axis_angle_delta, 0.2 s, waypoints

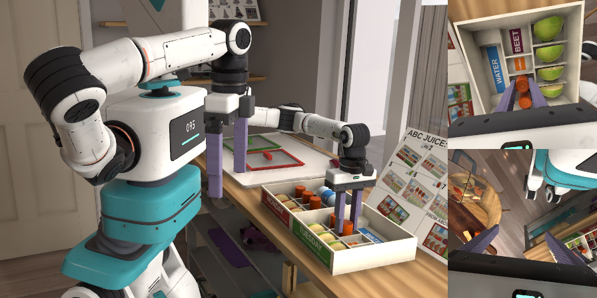R 316 -197 1098, 0 0 -100, 0 100 0, 128. L 516 209 839, 0 0 -100, -78 -62 0, 34. Base. Camera 578 -937 1394, -33 90 -29, 94 34 0

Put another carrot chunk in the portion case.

left position: 0.0 0.0 0.0; gripper: 4.6
base: 0.0 0.0 0.0
